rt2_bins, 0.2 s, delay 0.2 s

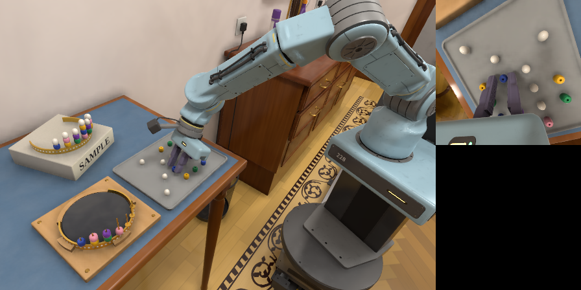R 667 -223 806, 46 7 -88, 14 -99 -1, 20. Camera 905 257 1289, -49 -62 -61, -83 55 10

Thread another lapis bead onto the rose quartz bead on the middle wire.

0 128 128 128 128 128 128 224
